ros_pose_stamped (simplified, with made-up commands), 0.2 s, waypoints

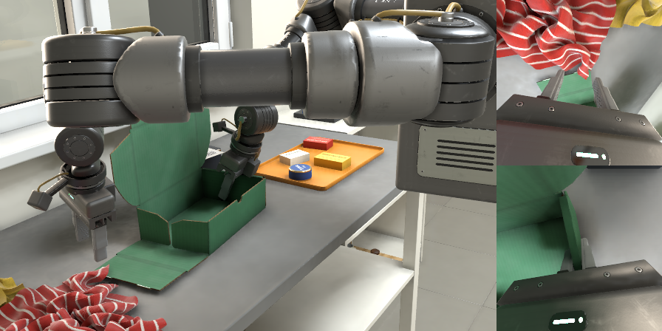R 604 -173 23, 42 0 -91, 0 -100 0, 9. L 620 261 94, 18 -14 -97, 90 -38 22, 55. Base. Camera -43 932 547, 44 -83 -34, -89 -45 -4
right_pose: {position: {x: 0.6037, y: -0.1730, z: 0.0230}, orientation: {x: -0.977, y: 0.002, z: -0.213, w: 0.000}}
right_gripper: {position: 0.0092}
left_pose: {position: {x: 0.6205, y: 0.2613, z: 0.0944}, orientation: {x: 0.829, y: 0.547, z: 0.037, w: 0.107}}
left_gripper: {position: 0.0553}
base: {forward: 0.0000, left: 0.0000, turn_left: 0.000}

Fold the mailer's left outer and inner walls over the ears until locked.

right_pose: {position: {x: 0.6049, y: -0.1750, z: 0.0154}, orientation: {x: -0.973, y: 0.001, z: -0.230, w: 0.006}}
right_gripper: {position: 0.0000}
left_pose: {position: {x: 0.6283, y: 0.2632, z: 0.0912}, orientation: {x: 0.765, y: 0.644, z: 0.000, w: 0.002}}
